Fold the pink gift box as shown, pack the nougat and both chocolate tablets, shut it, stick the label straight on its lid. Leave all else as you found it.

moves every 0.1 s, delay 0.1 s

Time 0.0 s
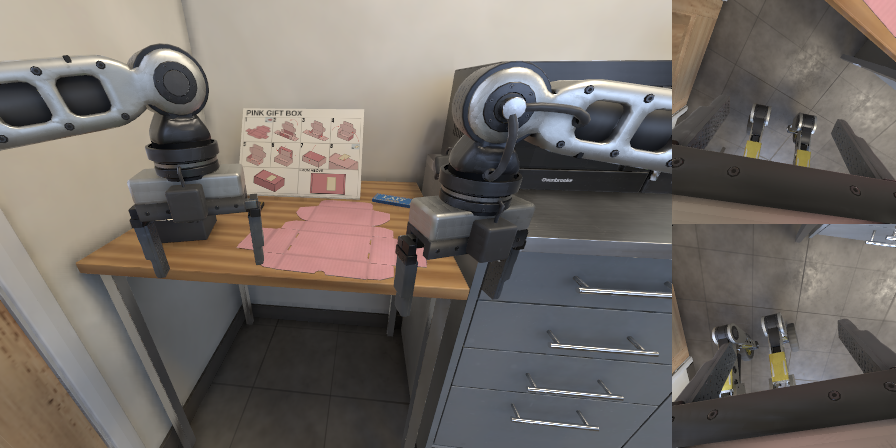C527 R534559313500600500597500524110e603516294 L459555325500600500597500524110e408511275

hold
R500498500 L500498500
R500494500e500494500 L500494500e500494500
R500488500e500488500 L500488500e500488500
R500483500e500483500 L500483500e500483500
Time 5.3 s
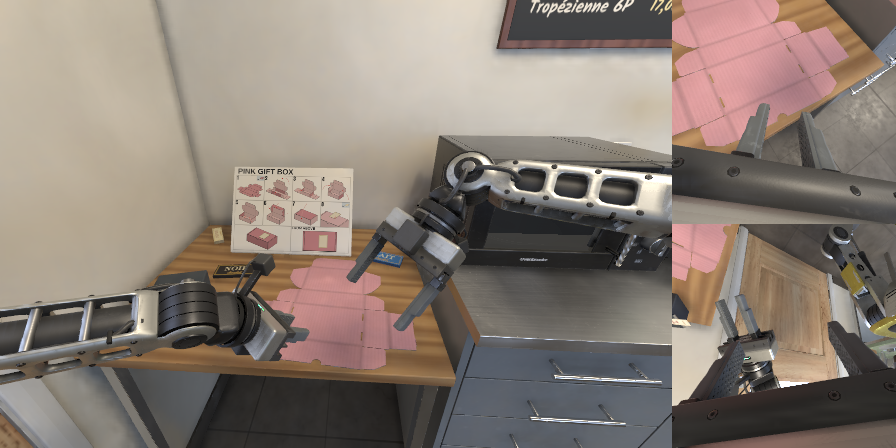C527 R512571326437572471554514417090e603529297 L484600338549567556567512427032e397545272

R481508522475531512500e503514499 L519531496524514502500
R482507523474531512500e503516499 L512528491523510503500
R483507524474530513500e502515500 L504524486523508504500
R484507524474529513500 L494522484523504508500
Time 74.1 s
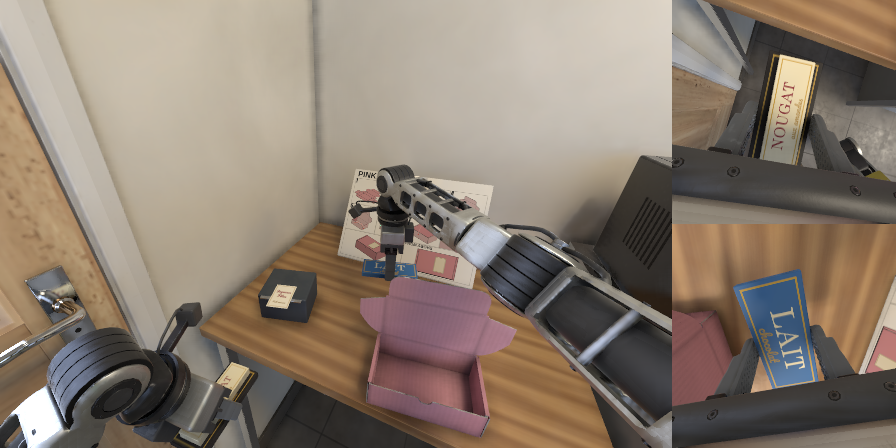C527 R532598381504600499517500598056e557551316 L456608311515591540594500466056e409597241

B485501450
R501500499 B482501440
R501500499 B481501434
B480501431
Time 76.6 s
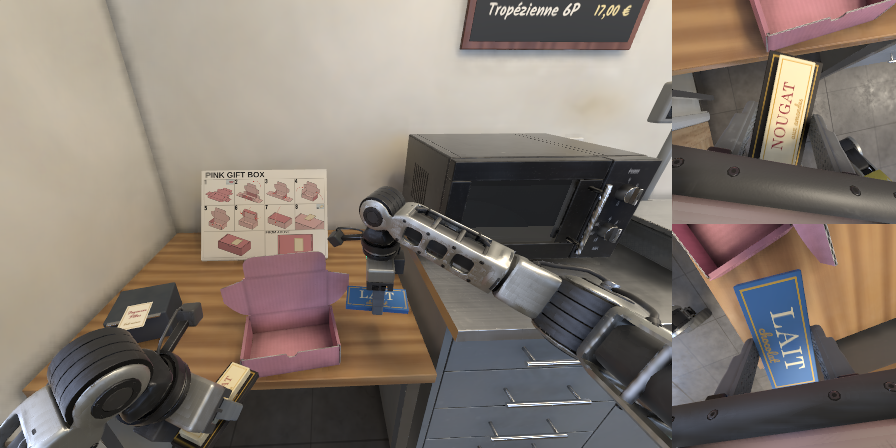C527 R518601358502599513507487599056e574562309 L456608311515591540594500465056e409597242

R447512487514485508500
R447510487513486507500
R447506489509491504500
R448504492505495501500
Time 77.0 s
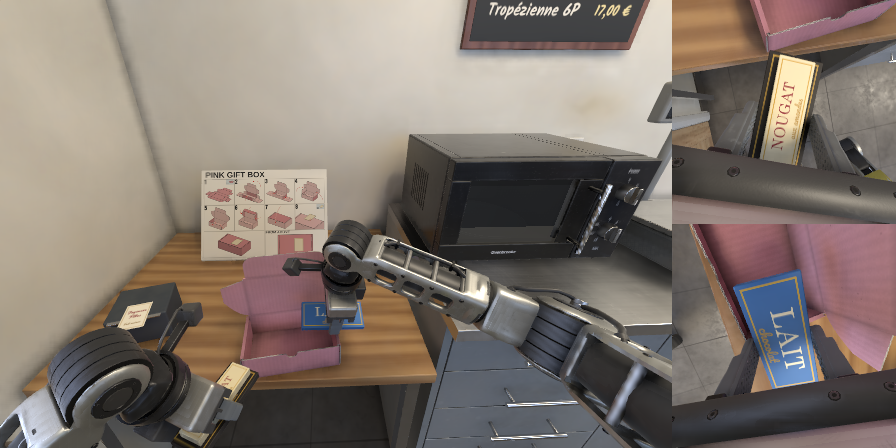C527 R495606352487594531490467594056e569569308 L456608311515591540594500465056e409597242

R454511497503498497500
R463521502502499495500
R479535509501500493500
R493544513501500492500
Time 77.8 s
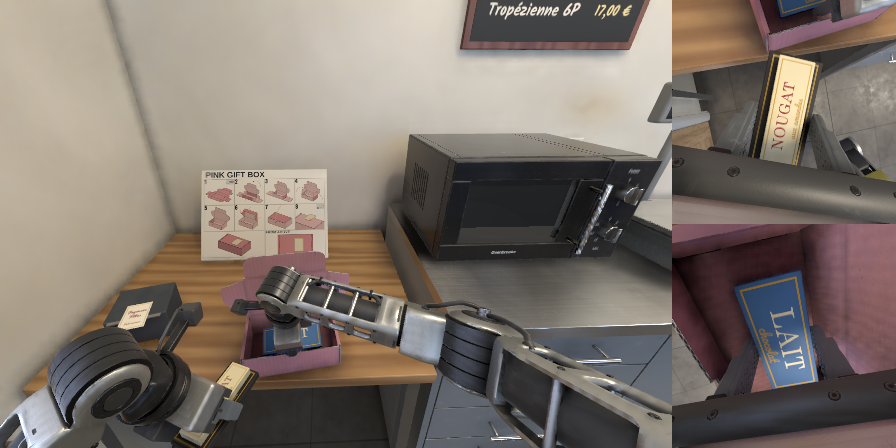C527 R476626356497593536483464592056e544573307 L456608311515591540594500465056e409597242

R500503501
hold
hold
hold
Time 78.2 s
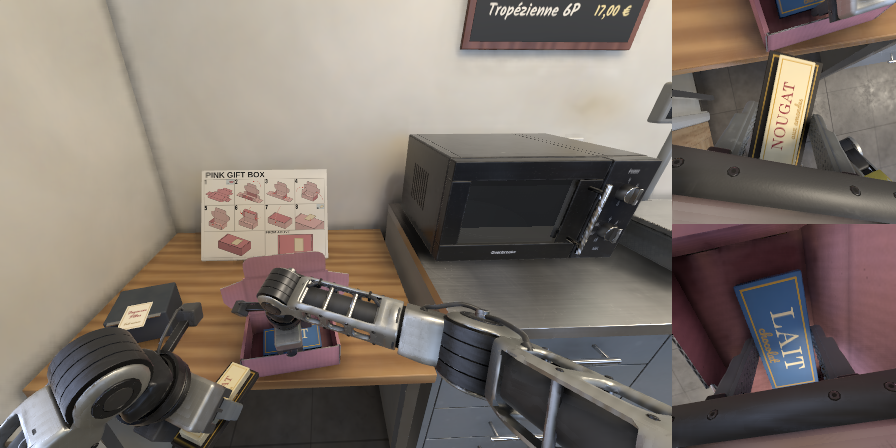C527 R476626356497593536483464592061e543573307 L456608311515591540594500465056e409597242

hold
R501500499500500500497
R502487494499500502500
R503470489499500505497
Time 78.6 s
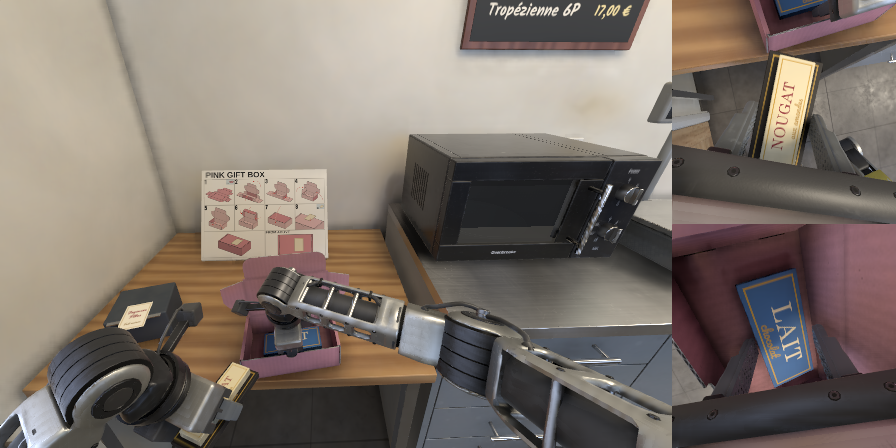C527 R476626356496593536483464592059e543573307 L456608311515591540594500465056e409597242

R503459486499501506500
R505460486498500506497
R523471495495498508500
R546484504491497509497
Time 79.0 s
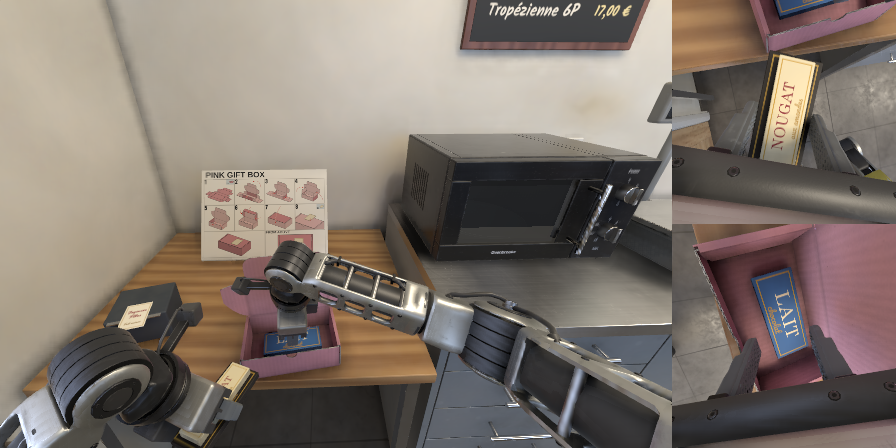C527 R478609350487593533486465593053e551571309 L456608311515591540594500465056e409597242

R558490508489497510500
R558490508488496510497
R557490508488496510500
R554489510488496510497
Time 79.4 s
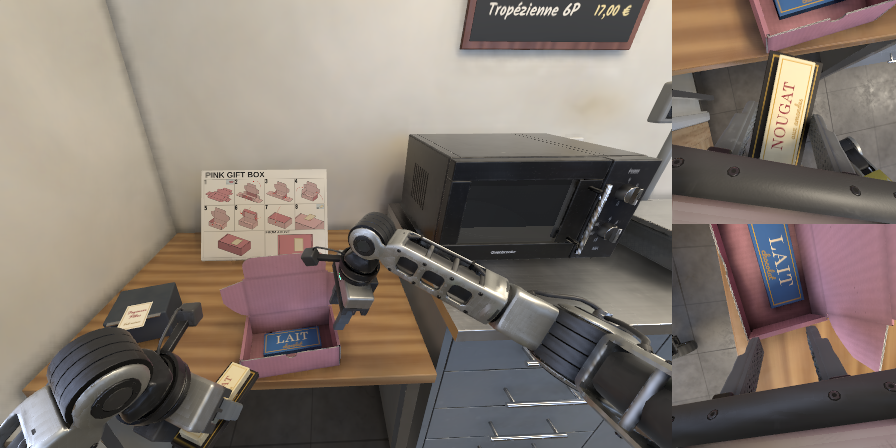C527 R503604353472595516485479597047e574571306 L456608311515591540594500465056e409597242

R532483522489501512500
R506477534489507514500
R486477534491508512500
R479482528494508508500
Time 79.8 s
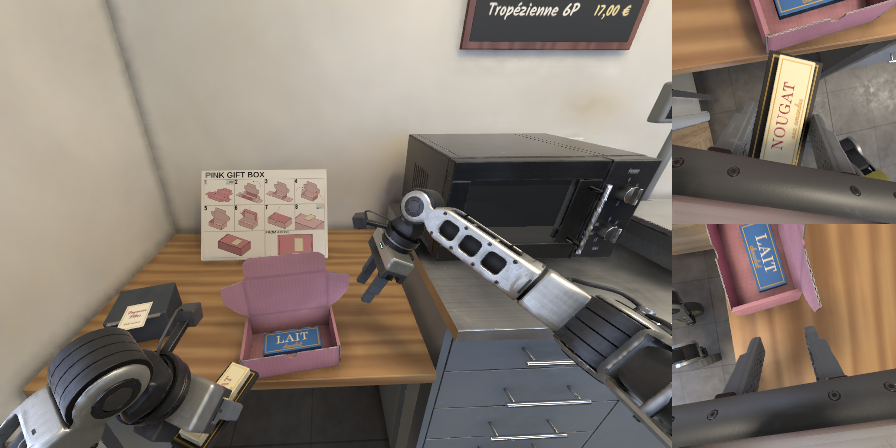C527 R513596364454589502492493599044e580567305 L456608311515591540594500465056e409597242

R484490516497506504500
R494497505500502501497
hold
hold
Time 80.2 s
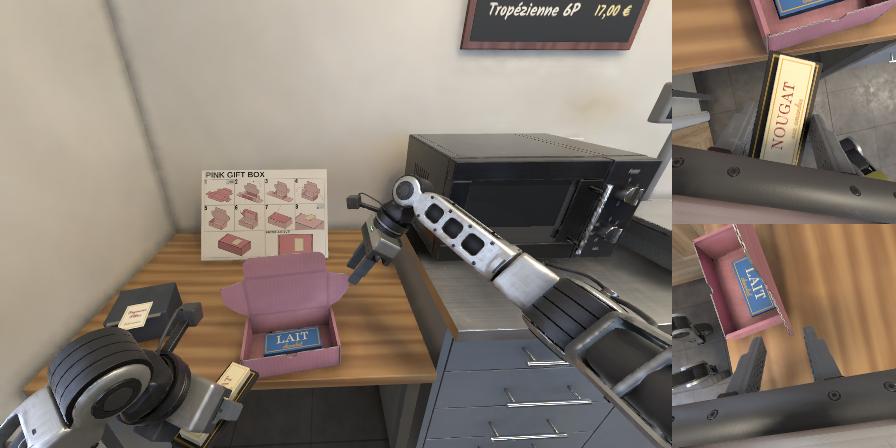C527 R508592370449586502498497600041e572563310 L456608311515591540594500465056e409597242

hold
hold
L501499509502508501500
L502500520504517503500
L503500529505524505500
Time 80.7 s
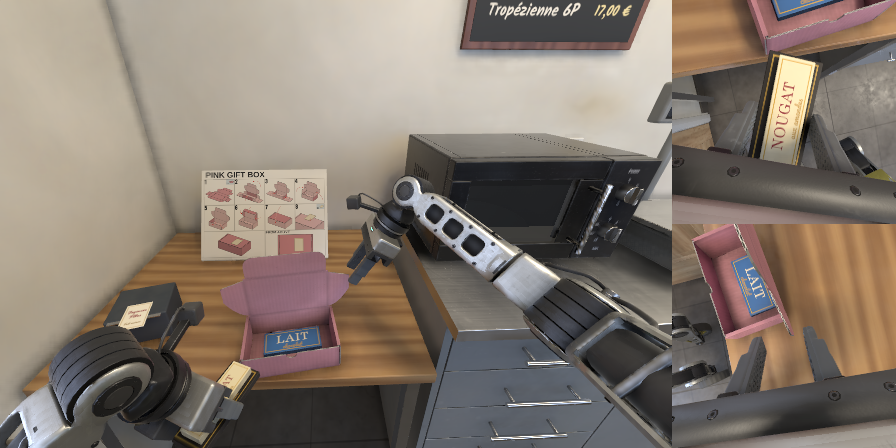C527 R508592370450586502498496600041e572564310 L456608312516590540592501461056e409596243

L504499534506528505500
L504499536507530505500
L505500536507531505500
L505499537507531506500
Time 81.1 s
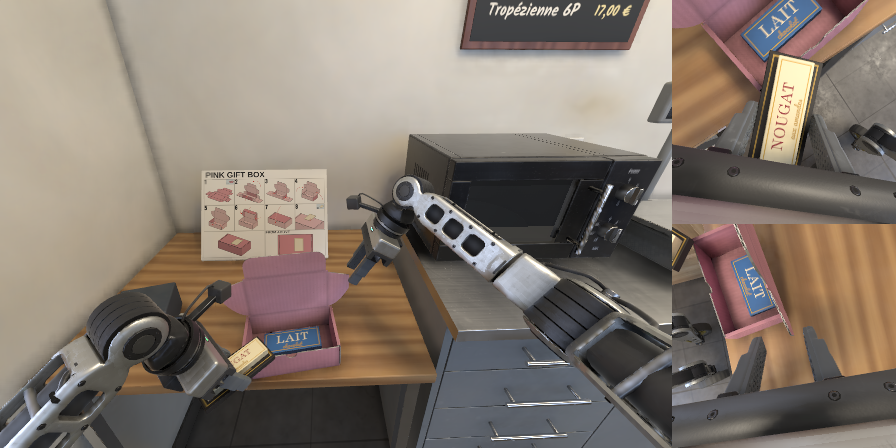C527 R508592370450586502498496600041e572564309 L458608326525588539569512428056e407590251

L506499536507530506500
L513499534507527505500
L524500532506523504500
L538502524503514502500
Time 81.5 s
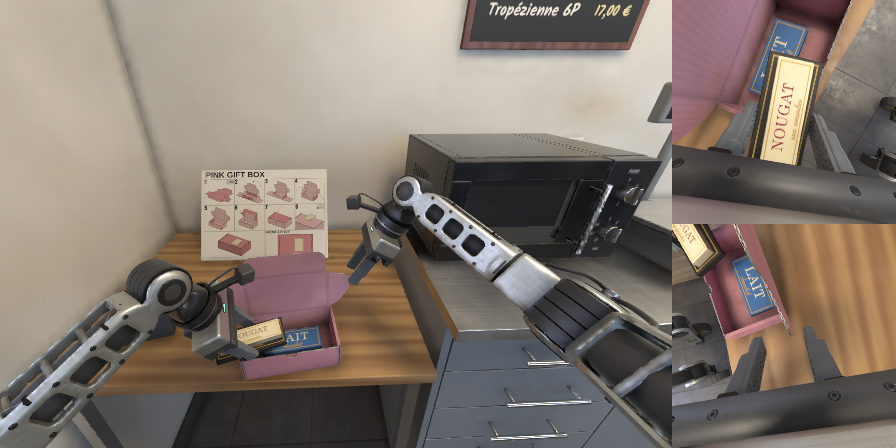C527 R508592370450586502498496600041e572564309 L461608342535587534530524408056e410583263

L544506517501505501500
R500500500 L530523513
L511538512
L500534508
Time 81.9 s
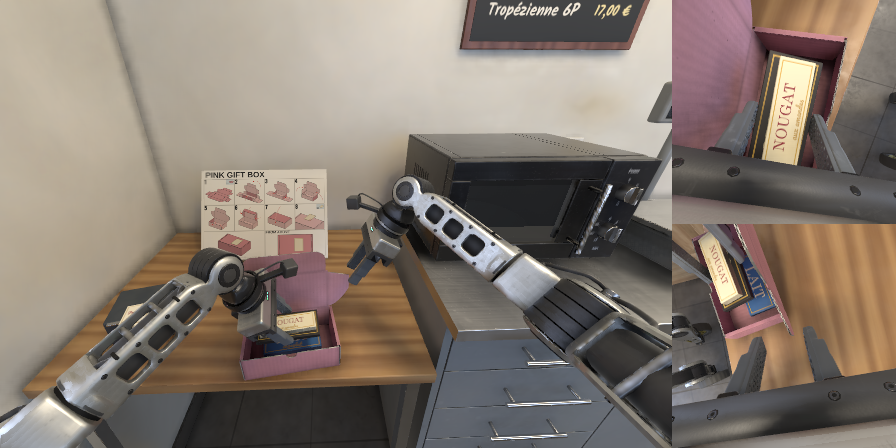C527 R508592370450586502498496600041e572564310 L476612351537587532517527405056e422581272

L499519504
L500509502
L499506501500500500507
hold
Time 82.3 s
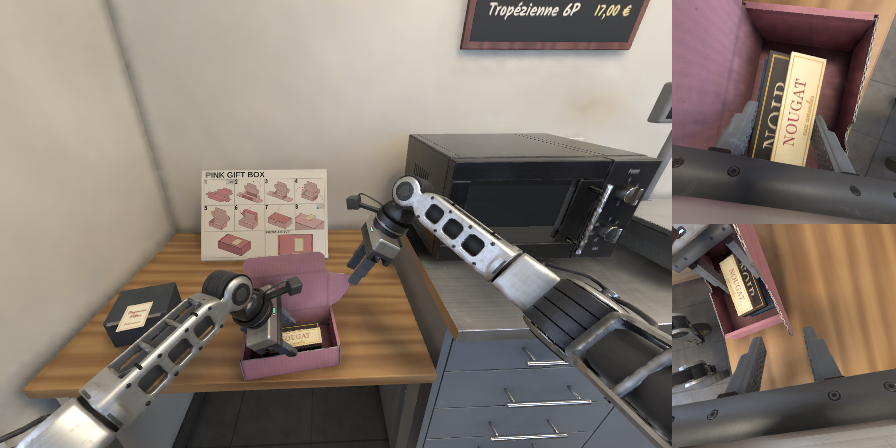C527 R508592370450586502498496600041e572564310 L476623354537587532517527405056e425583272

hold
L500500500
L500498500500500500497
L501487497
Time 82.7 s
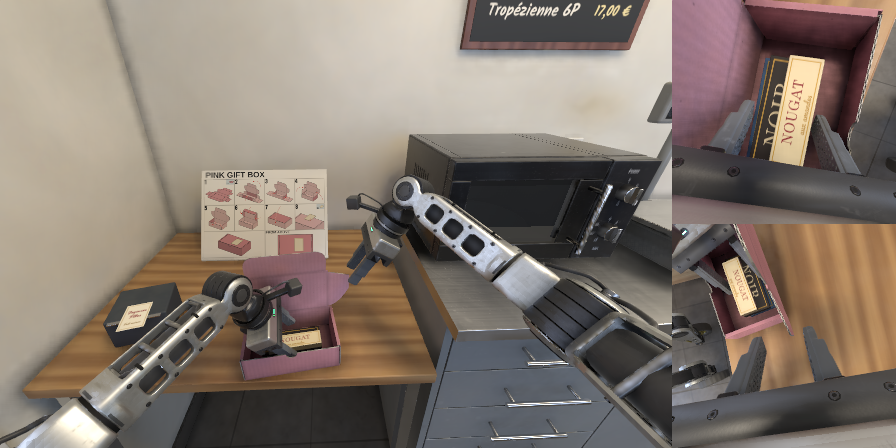C527 R508592370450586502498496600041e572564310 L476623354537587532517527405063e425583272

L501474493500499500497
L501468491
L497469491500500500497
L476477489497500500500
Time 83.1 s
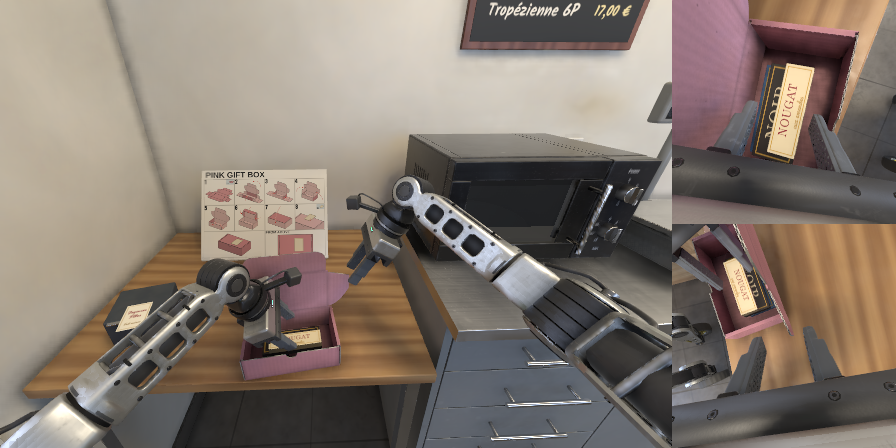C527 R508592370450586502498496600041e572564310 L477614352537587533518528406057e423581272

L453485487494500500497
L442489487493500501500
L442489487493500501497
L443488487493500500500
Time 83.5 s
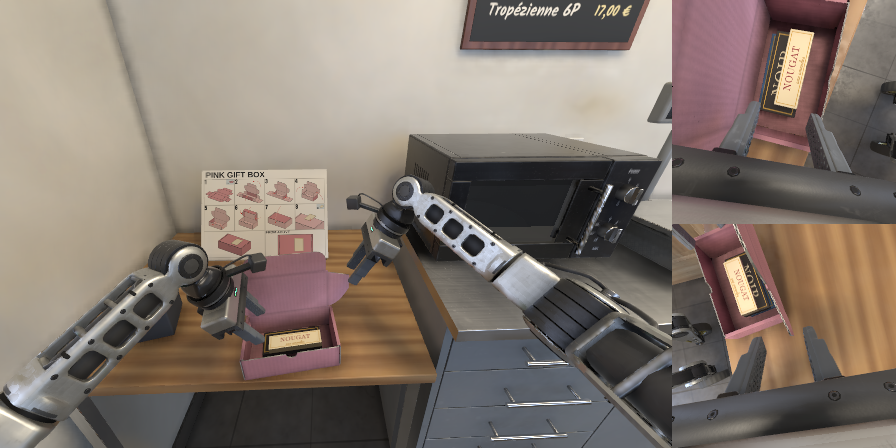C527 R508592370450586502498496600041e572564310 L459606346536589527518521404051e412578269

L446488491493499497497
L463487510496495486500
L483487530499492475500
L498490535501491474500
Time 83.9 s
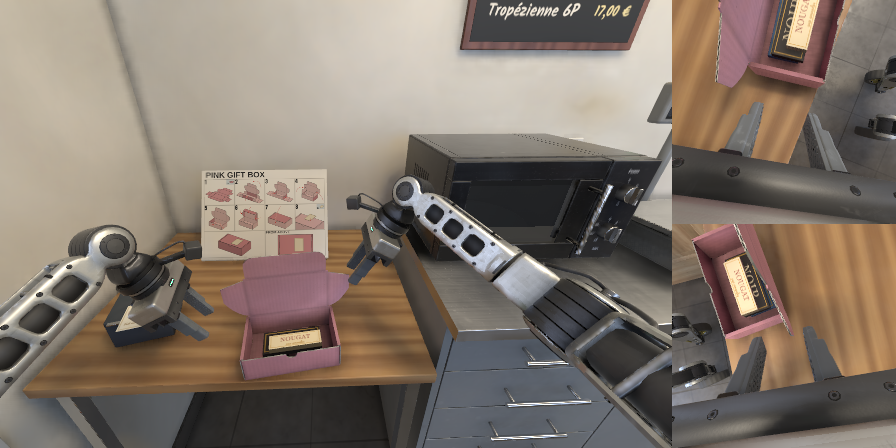C527 R508592370450586502498496600041e572564310 L438600345544588520523511403045e403574266

L505492530502492479500
L506495517501495489500
L503498506501498497497
hold
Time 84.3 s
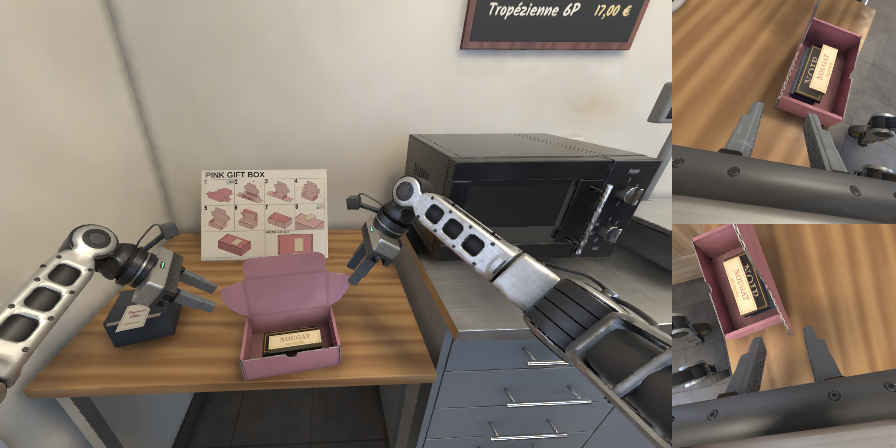C527 R508592370450586502498496600041e572564309 L438597356566571527535503406045e408571271

L500501500500500500500
hold
hold
R496506500501499500500 L504505501501500500500
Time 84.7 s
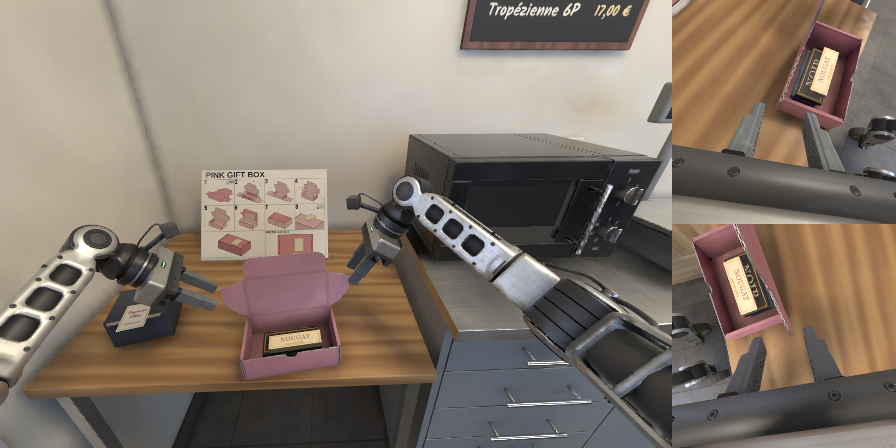C527 R508592370450586502498496600041e572564309 L438597357566570528535504407042e409571271

R492512499501498500493 L509510502501499500492
R490518499 L513515504
R489519500500500501482 L514515506501500500482
R490516500 L512514505
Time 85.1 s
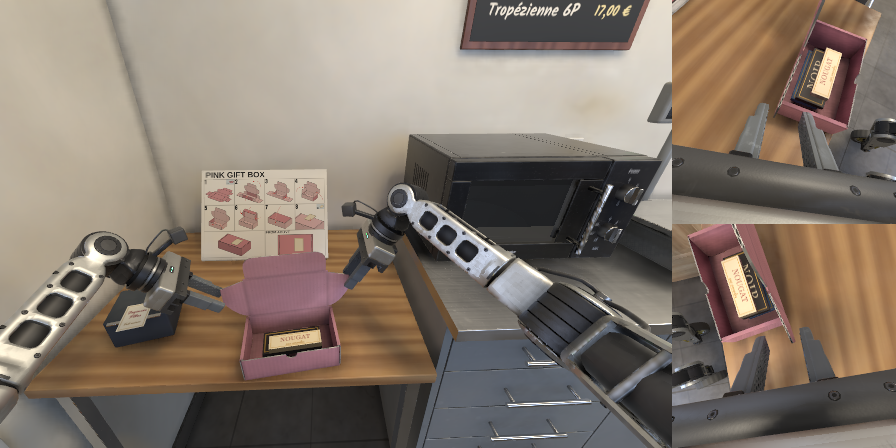C527 R505597370450586502496495600034e570566309 L442600358565570529536505407034e410573271

R493511500500500500484 L509510504500500500484
R496506500 L504505502
R498504499500501500500 L503503500499498501500
R497504497500510500500 L504503499499490500500
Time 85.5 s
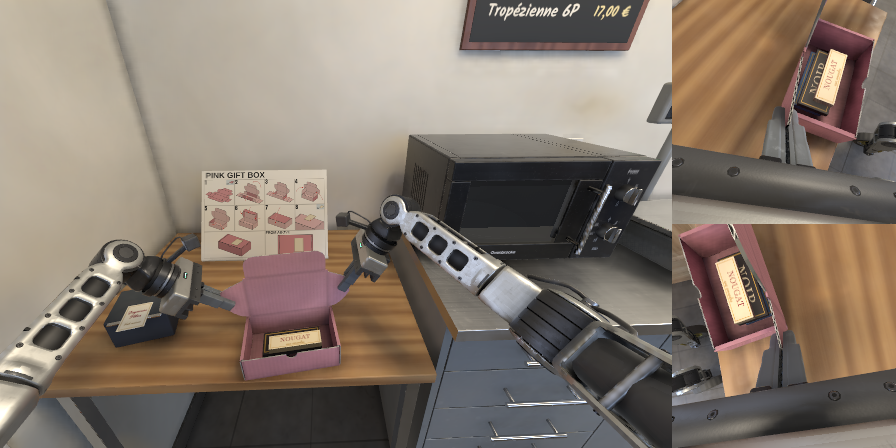C527 R502601370449586502496495600001e568567309 L445604360566569529536505407001e413574272

R497504495500520500500 L505504496500481500500
R496504492499529501500 L506504494499472500500
R496504492499533501500 L508504494499468499500
R495504493499530501500 L508503495499472499500
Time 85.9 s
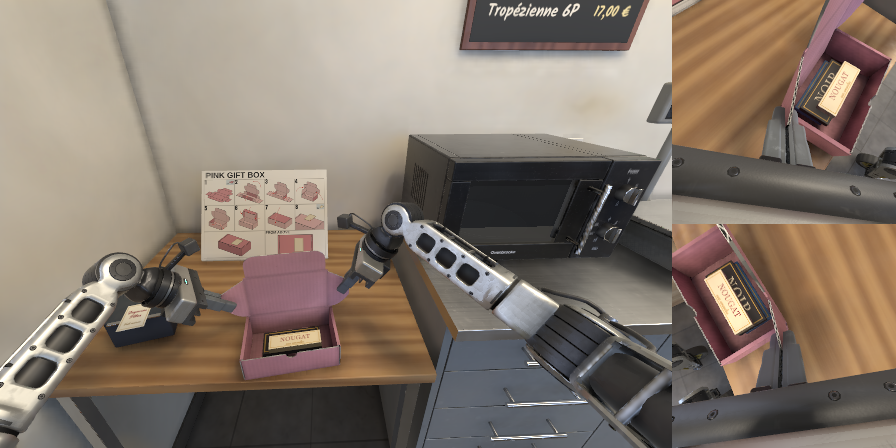C527 R502601369450585517524495597001e574572305 L446604358556569546560505420001e410583263

R495504495499525501500 L507503496499477499500
R495504496499522500500 L507503497499479499500
R495504495499522500500 L507504497499479499500
R494505494500528501500 L509505496501474499500
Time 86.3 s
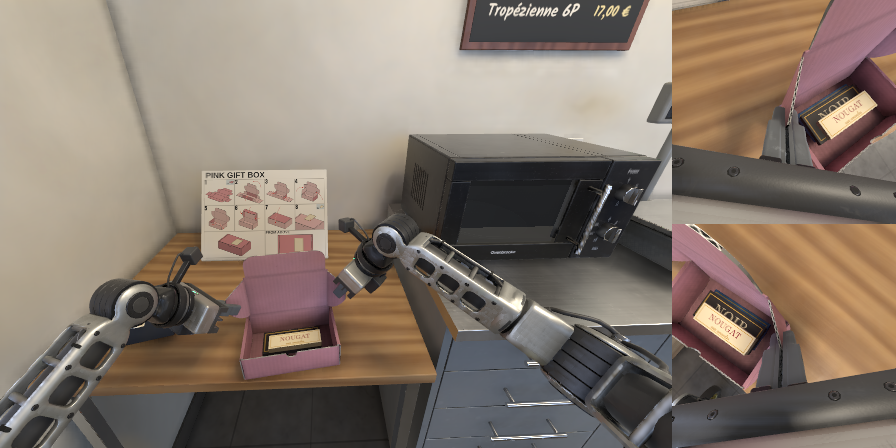C527 R501601366459584535560496580001e576576302 L448604357535567565586504449001e411591255

R493506493502535503500 L510506496503467498500
R492506493504537504500 L511506496505465497500
R493507493506536505500 L510507497507466497500
R494508494509531506500 L509508497510471497500
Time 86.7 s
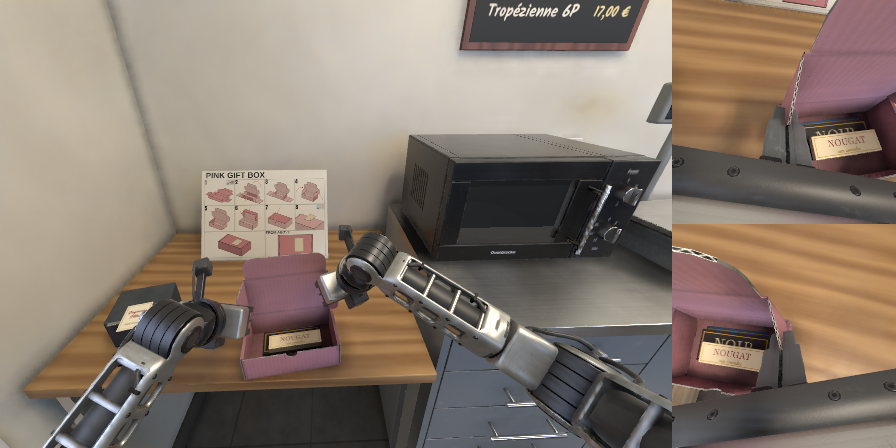C527 R498602363477580555591497542001e570582300 L451605355502562579600503495001e423600251

R496509494511525507500 L506508497512477497500
R499510494513514506500 L503509496514487499500
R501510494515505504500e510512486 L501509495516496501500
R502511494516501503500 L500510495516499502500
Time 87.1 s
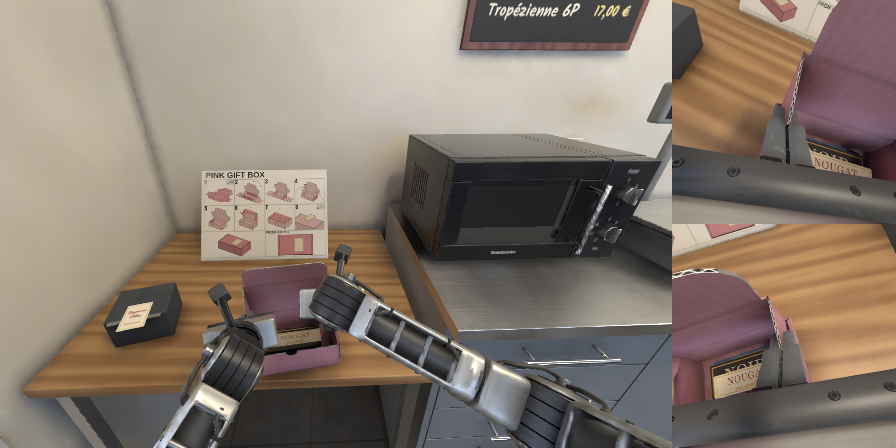C527 R496604360492566575600504507001e564590294 L455607353475544586596497529001e438606245

R503511495516500502500 L499509496516500503500
R503510496515498501500 L499509496515503504500
R504510496514495499500 L498508496513505506500
R504508497511494497500 L498507497510506507500
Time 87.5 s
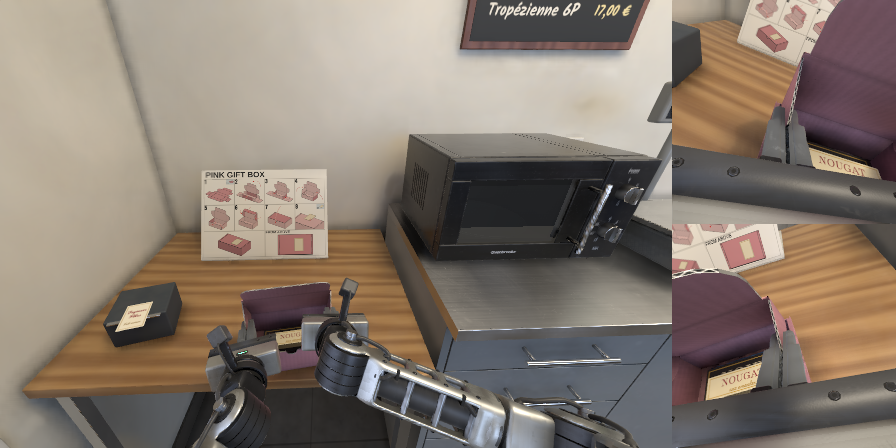C527 R496608358489543589599506509001e571594287 L455610351475519595596494526001e438609234

R503507497508494496512 L498505498507506506500
R502504498504497497500 L499504499503504503500
R501501500501499499500 L500502499500501501500
hold
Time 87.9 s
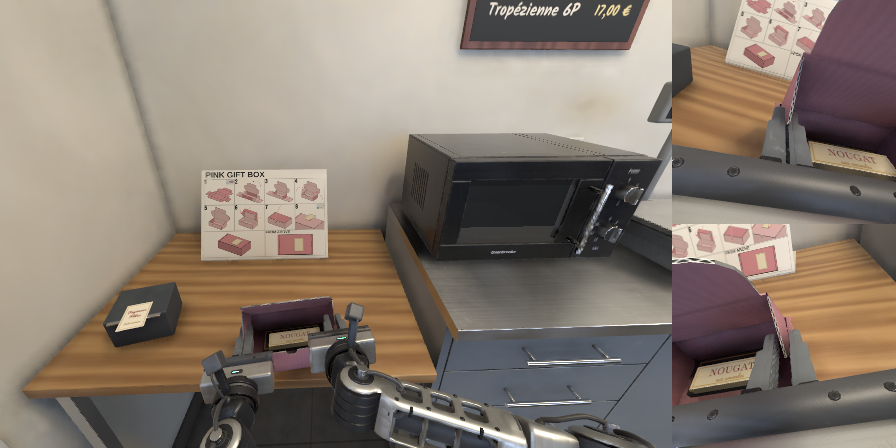C527 R498610356483531594598500518013e576595284 L454612350482505598598500518001e434610230

R501499498 L500501500
R503495486
R505491474500500499500e510500494
R507488468499496492500e516495497
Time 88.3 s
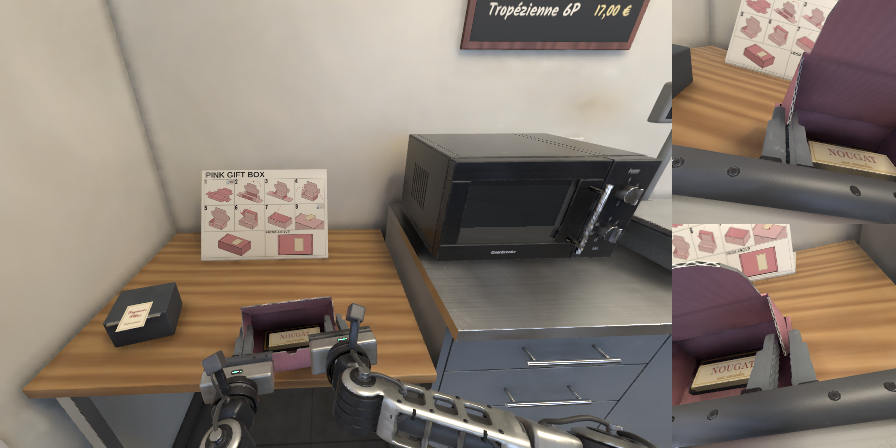C527 R498609354483531594598500518013e577595283 L454612350482505598598500518001e434610230

R509487469498490483500e520489502
R508490480498486476500e520483509
R506493492498484472503e516478516
R506494498497483470500
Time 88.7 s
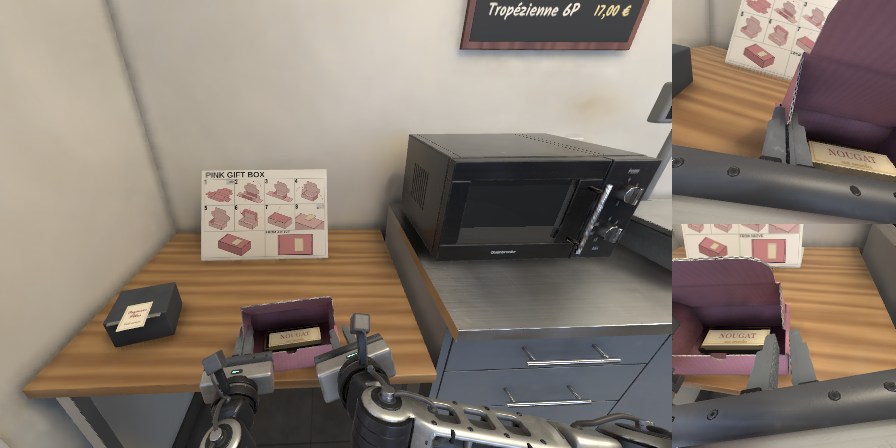C527 R501604342478537590593479531013e585591284 L454612350482505598598500518001e434610231

R506495499497482470500
R507495499497482470500
R507494499497482470500
R507494498497482470500
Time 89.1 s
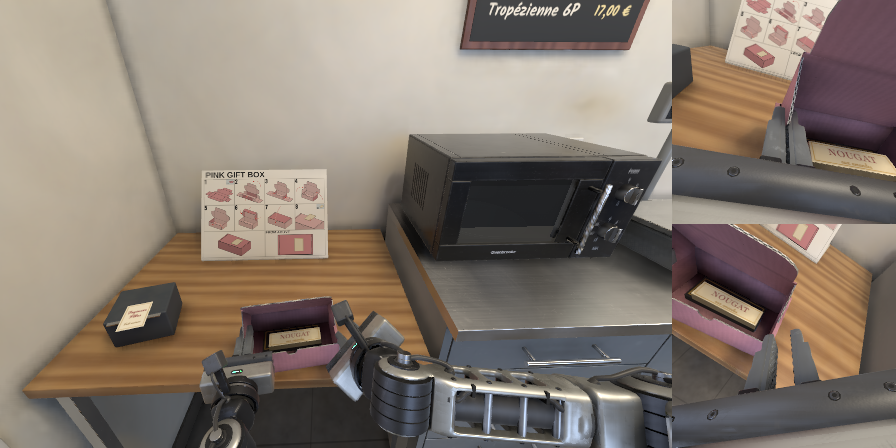C527 R504602341475551582563444554016e590580292 L454612350482505598598500518001e434610231

R508494498497483471503
R509494498497483471500e499475516
R507493501496483471506
R498485510490486476500
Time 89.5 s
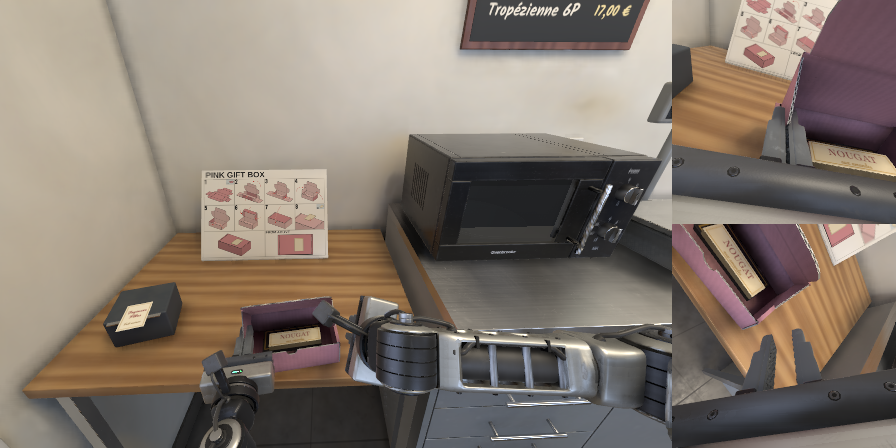C527 R508599340481565574517428567019e590570299 L454612350482505598598500518001e434610231

R488476519484490482506
R481469526480494488500
R475469527478497494503
R464477521481499497500
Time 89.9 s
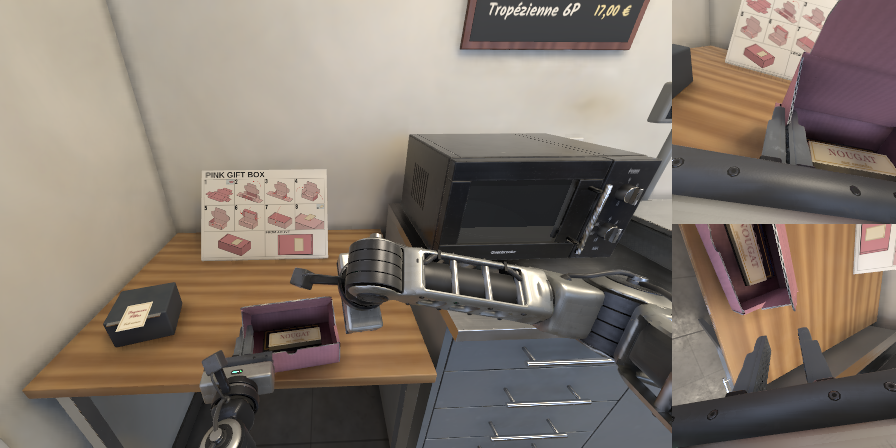C527 R504589347491583556485444581031e579558309 L454612350482505598598500518001e434610231

R457488513487500498500
R457500505493500500500
R458509499
R479509500
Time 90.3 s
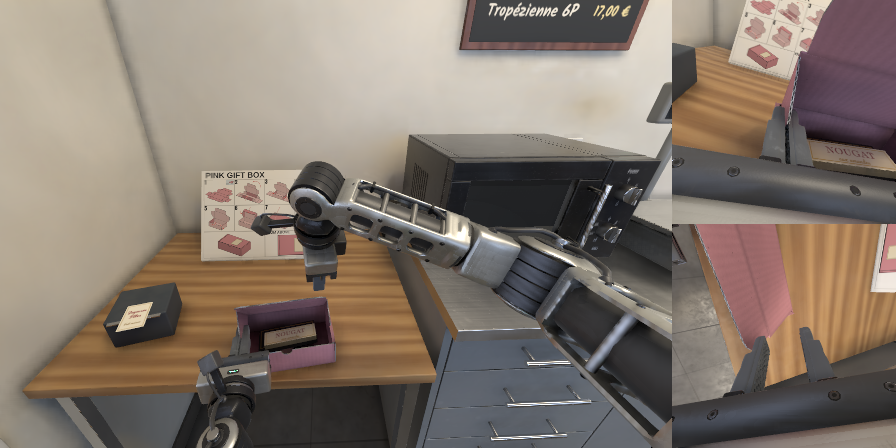C527 R488582354494593536482463591034e558551315 L454612350482505598598499518001e434610231

hold
hold
R500501500
R500502499
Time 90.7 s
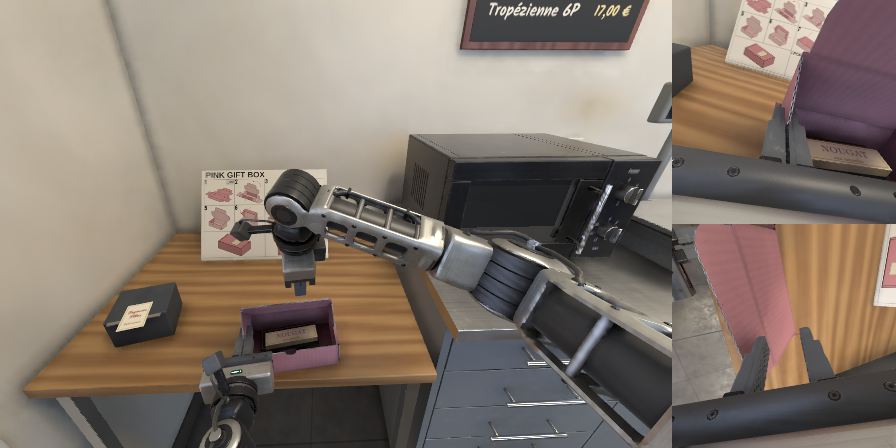C527 R482584353493593536483463591034e553552315 L454612350482505598598500518001e434610230

R501505496500501500500
R502509493500502500500
R502511492
R502511492
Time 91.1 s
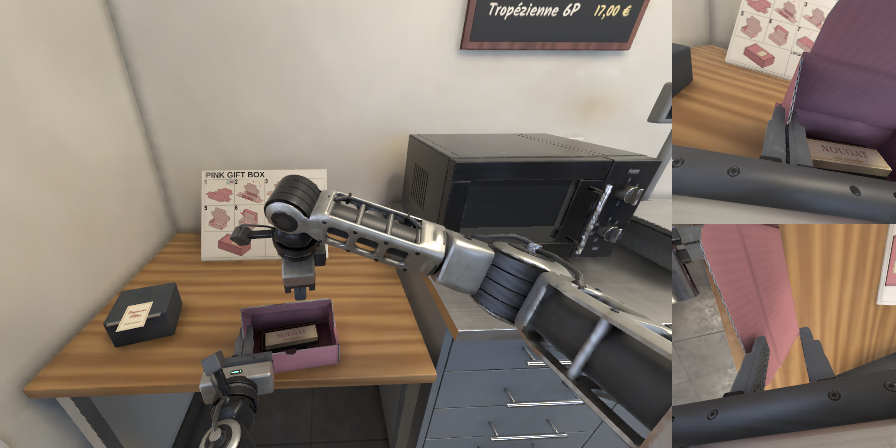C527 R483586352494593537484463592034e554554315 L454612350482505598598500518001e434610230

R501513492
R501515493
R501516496
R500516499
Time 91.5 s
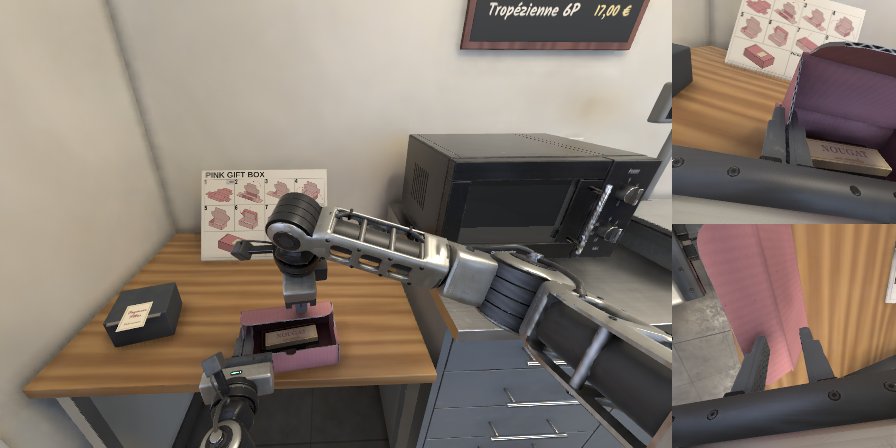C527 R483591349494593537485462591034e556557314 L454612350482504598598500518001e434610230

R500515501
R500513502
R499511504
R499510505500500500493
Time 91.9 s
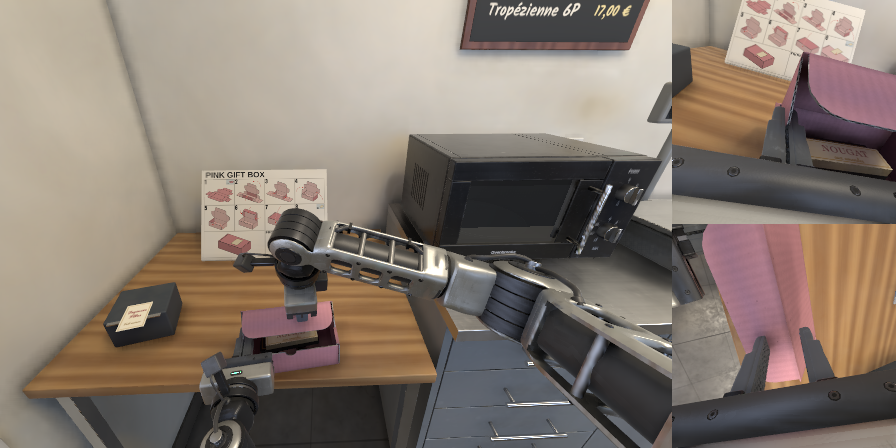C527 R483596349494593537485462591034e556559314 L454612350482504598598500518001e434610230

R499509504501500500500
R499507504502500500496
R499508504504500500500
R499509505506500501494
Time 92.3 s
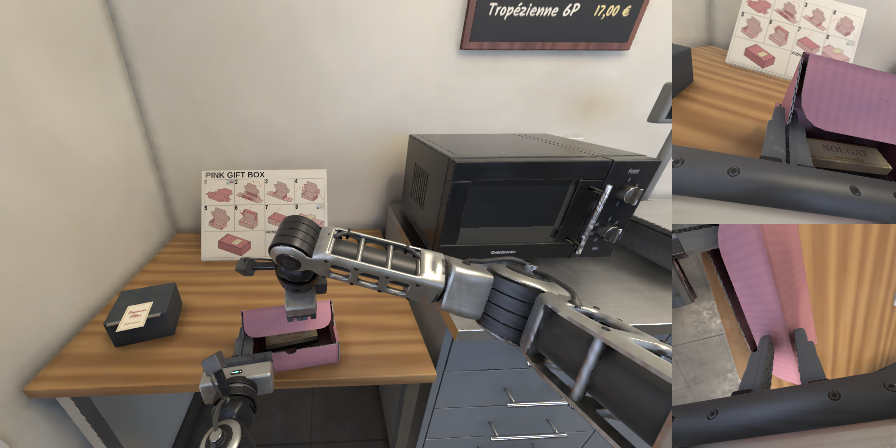C527 R483599351494592539485461591024e556560313 L454612350482505598598500518001e434610231

R499509506507500501500 L501501500
R500509506507500501493
R500508506508500501500
R500508504507500501500e505502499 L501501500499500500512
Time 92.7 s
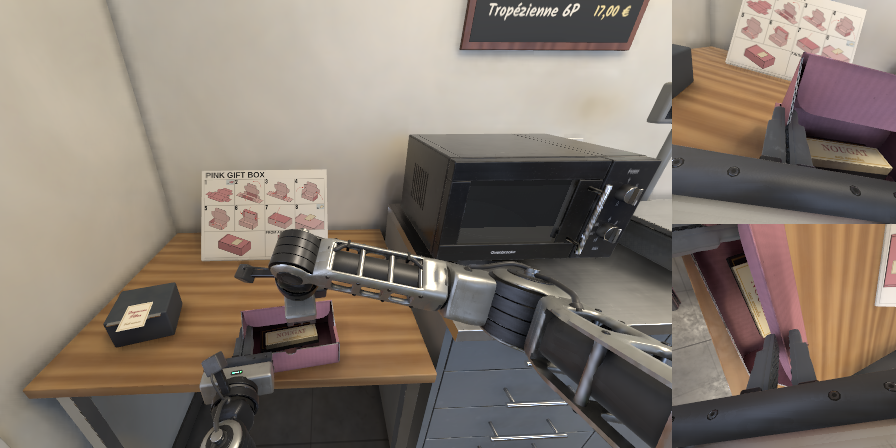C527 R482600353492587549486450585013e557561313 L454612350482504598598500518001e434610231

R500507503504500501500
hold
hold
R501502501 L499500499
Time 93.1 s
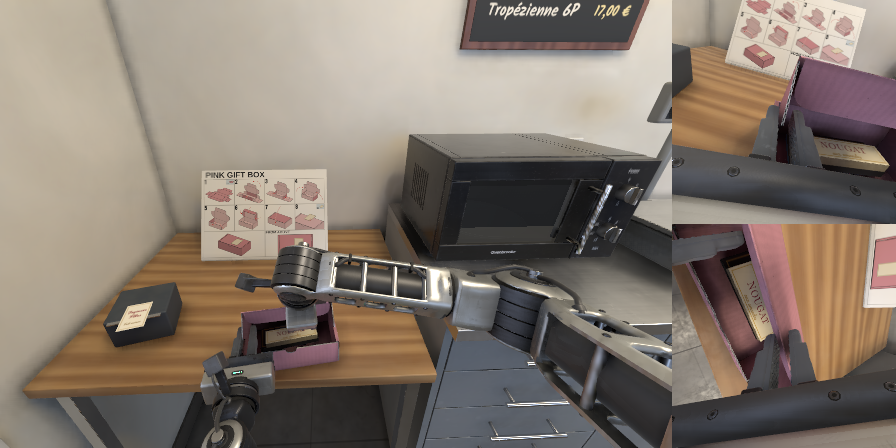C527 R482601354490583556486444581012e558562313 L454612350482505598598500518013e434610231

L501500489
L504500478
L505499472
L502497472
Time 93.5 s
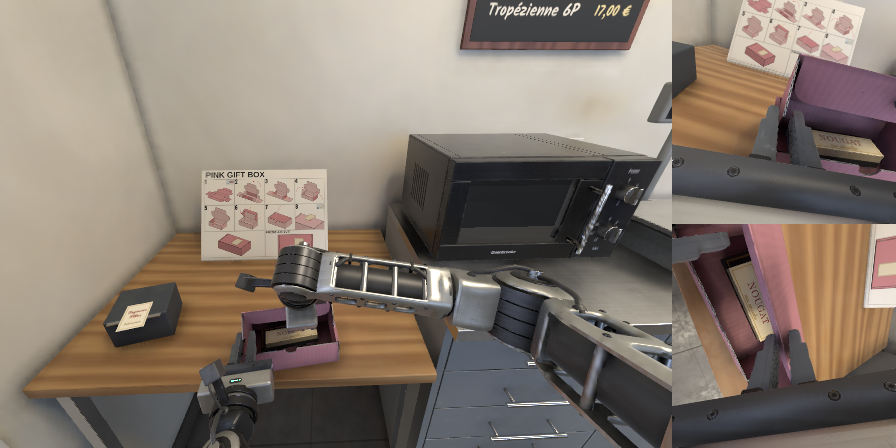C527 R482601354490583555486444582012e558562313 L455612345482505598598500518013e434610226

R501506498504501500500 L485491478e481498479
R502510496510501501500 L467483486e468493486
R502513494513500502500 L458472497499500502500e461489497
R502514494514500502500 L457466505498501506500e456484507
